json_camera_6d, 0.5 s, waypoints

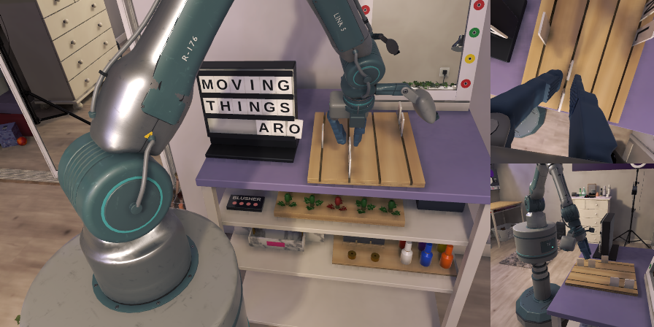R 266 -62 983, 16 54 83, 98 3 -21, 18. Camera 638, -11 -80 -58
{"arm": {"position": [0.266, -0.062, 0.983], "rotation": [0.142, -0.841, 0.522, 0.977, 0.033, -0.212], "gripper": 0.018}}

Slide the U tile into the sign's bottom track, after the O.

{"arm": {"position": [0.265, -0.027, 1.010], "rotation": [0.143, -0.841, 0.523, 0.977, 0.034, -0.212], "gripper": 0.018}}
